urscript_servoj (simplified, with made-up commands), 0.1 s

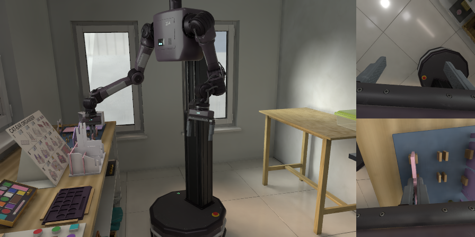R joints 10 20 9 56 -42 -63 -33, 445 -393 789, 0 0 -100, 86 -51 0, 4. L joints -30 -8 43 116 -62 -68 31, 245 370 903, 17 3 -99, 17 -99 0, 110. Torso joints 920. Base. Camera 1057 1187 1251, -63 -75 -22, -76 65 -3
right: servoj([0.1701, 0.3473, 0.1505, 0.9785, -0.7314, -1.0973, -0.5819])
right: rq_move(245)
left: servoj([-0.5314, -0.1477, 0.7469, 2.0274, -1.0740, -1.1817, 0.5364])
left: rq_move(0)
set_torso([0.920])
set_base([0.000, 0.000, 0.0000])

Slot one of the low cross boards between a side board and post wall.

right: servoj([0.1495, 0.3334, 0.2057, 1.0592, -0.8026, -1.1630, -0.5429])
right: rq_move(255)
